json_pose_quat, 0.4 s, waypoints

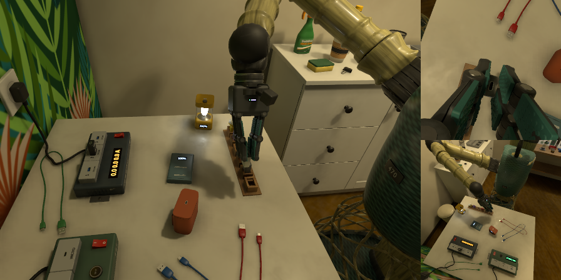R 554 -22 118, -5 46 -89, 99 13 1, 13. Base. Camera 673 436 517, -6 -78 -63, -100 2 6
{"arm": {"position": [0.554, -0.022, 0.118], "rotation": [0.175, -0.639, -0.732, -0.161], "gripper": 0.013}, "base": [0.000, 0.000, 0.000]}

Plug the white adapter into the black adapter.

{"arm": {"position": [0.694, -0.046, 0.134], "rotation": [0.176, -0.641, -0.730, -0.161], "gripper": 0.000}}
